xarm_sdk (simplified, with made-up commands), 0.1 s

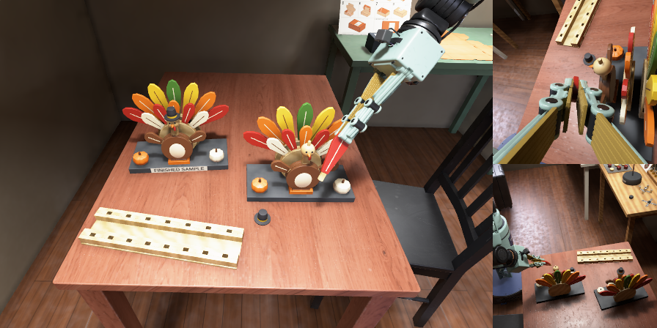R 373 -568 228, 55 41 -73, 13 -90 -41, 6. Base. Camera 608 4 616, 0 -76 -65, -100 -1 2
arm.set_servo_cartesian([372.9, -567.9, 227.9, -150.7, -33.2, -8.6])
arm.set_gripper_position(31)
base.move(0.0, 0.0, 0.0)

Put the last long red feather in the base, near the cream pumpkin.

arm.set_servo_cartesian([324.4, -591.4, 228.9, -150.9, -42.8, -10.5])
arm.set_gripper_position(0)
base.move(-0.1, 0.0, 0.0)
